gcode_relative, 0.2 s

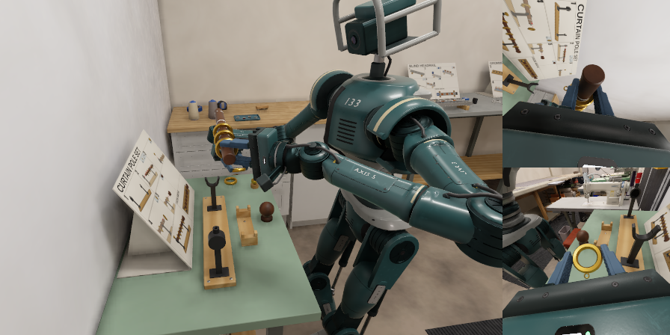R 413 -168 123, -32 90 -30, 92 37 12, 53. L 472 170 330, 80 -60 -8, 10 0 99, 27. Base. Camera 518 833 605, -14 -89 -43, -99 16 -1

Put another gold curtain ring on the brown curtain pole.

T1 G91 G1 X14.4 Y-14.9 Z47.0 A15.2 B2.2 C-1.4 S43.5
T2 G91 G1 X0.0 Y0.0 Z0.0 A0.0 B0.0 C0.0 S0.0
